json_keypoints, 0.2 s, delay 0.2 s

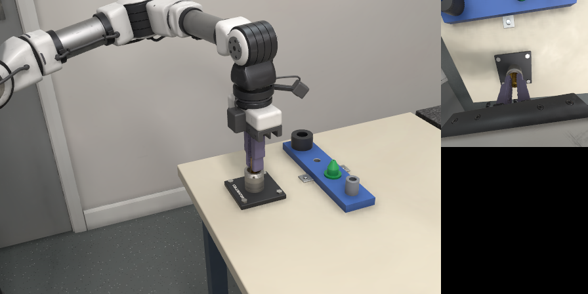R 661 -281 67, 0 1 -100, 0 -100 -1, 11. Base. Camera 282 -966 541, 36 79 -49, 90 -44 -5
{"arm": {"points": [660.4, -281.8, 187.1, 660.5, -265.3, 67.2, 660.6, -296.4, 66.9]}, "base": [0.0, 0.0, 0.000]}

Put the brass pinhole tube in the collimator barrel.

{"arm": {"points": [660.4, -281.9, 187.0, 660.4, -250.9, 67.3, 660.5, -311.0, 66.8]}, "base": [-0.1, 0.1, 0.000]}
